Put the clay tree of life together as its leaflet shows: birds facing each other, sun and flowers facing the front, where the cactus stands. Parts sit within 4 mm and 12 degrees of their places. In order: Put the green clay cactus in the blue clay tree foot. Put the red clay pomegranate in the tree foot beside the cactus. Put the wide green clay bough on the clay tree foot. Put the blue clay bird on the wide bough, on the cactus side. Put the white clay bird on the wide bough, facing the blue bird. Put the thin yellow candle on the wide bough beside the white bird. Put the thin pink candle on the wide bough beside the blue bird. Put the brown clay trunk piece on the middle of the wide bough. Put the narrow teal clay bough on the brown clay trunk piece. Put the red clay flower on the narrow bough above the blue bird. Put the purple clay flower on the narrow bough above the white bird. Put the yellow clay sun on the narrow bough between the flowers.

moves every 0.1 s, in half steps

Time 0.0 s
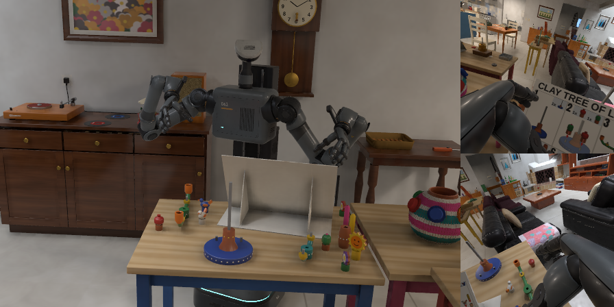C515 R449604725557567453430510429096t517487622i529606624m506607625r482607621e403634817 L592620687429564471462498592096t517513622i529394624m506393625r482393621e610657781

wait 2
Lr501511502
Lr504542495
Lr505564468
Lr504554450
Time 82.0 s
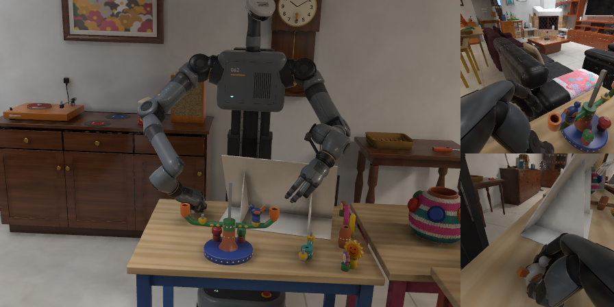C515 R468681687502585553600500497018t517532622i525567624m506565624r486543556e421596731 L553632612445582514525499597055t517489624i527418625m506417624r487460567e609604715

R499508502491500495500
R499508502494500498500
R499510502
R500512500
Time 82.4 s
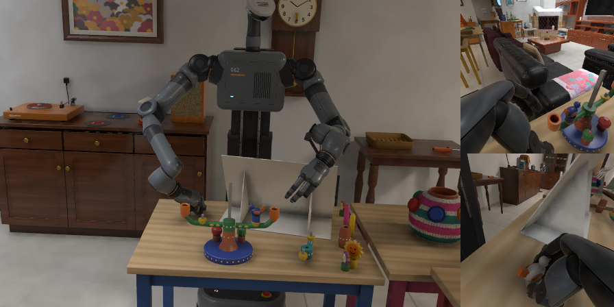C515 R468683687504587549600497497018t517532622i525567624m506565624r486543556e420597732 L553632612445582514525499597055t517489624i527418625m506417624r487460567e609604715

R500510500
R500498500
hold
R500500500
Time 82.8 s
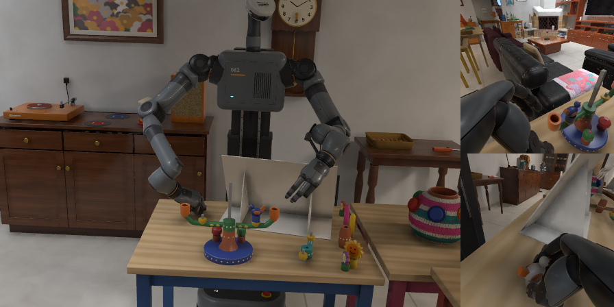C515 R468683687504587549600497497018t517531622i525567624m506565624r486543556e420597732 L553632612445582514525499597055t517489624i527418625m506417624r487460567e609605715

hold
hold
hold
Rt502516495i499490498m500491497
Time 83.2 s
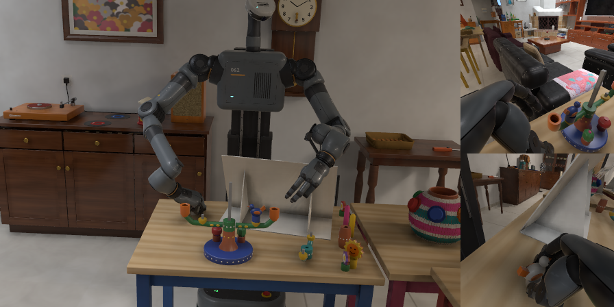C515 R468683687504587549600497497018t517531622i525567624m506565624r486543556e420597732 L553632612445582514525499597055t517489624i527418625m506417624r487460567e609604715

Rt500501500i500499500m500499500
Rt500499500i500501500m500501500
Rt500499500i500501500m500502500
Rt500499500i500502500m500503500
Rt500498500i500502500m500503500
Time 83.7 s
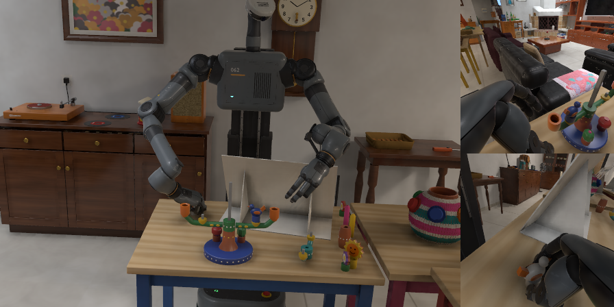C515 R468683687504587549600497497023t517529623i526570625m506567624r486543556e420597732 L553632612445582514525499597055t517489624i527418625m506417624r487460567e609604715

Rt500497500i500503500m500503500
Ri500501500
Rt500497500r500499503
Rt500497501i500498500m500501500r500498506
